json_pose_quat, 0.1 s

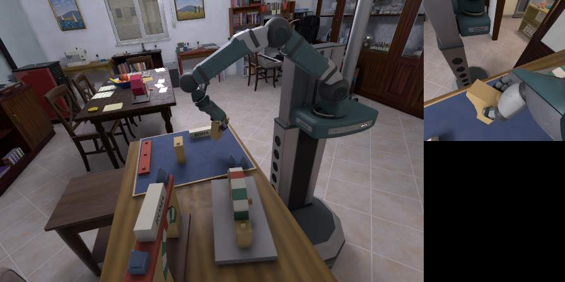R -51 -467 159, -47 14 -87, 75 59 -31, 34, tips 14 21 124, 21 70 125, 5 71 125. Base. Camera 758 -650 589, -84 15 -53, 23 97 -9
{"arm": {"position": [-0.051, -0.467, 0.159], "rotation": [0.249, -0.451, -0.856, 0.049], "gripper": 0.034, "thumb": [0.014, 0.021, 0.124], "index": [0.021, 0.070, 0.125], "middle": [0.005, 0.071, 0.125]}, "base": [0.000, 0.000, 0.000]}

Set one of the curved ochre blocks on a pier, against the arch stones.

{"arm": {"position": [-0.042, -0.461, 0.162], "rotation": [0.271, -0.507, -0.814, 0.077], "gripper": 0.019, "thumb": [0.017, 0.047, 0.117], "index": [0.020, 0.053, 0.120], "middle": [0.005, 0.062, 0.123]}}
